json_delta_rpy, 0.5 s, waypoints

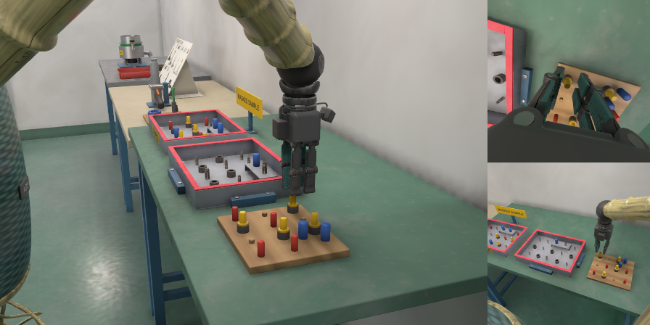R 720 -29 76, 0 1 -100, 15 -99 -1, 27. Camera 480 -945 428, 14 94 -31, 99 -15 -2

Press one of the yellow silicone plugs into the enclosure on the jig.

{"arm": {"position": {"x": 0.0, "y": -0.8, "z": -17.2}, "rotation": {"roll": 0.1, "pitch": 0.1, "yaw": 0.0}}}
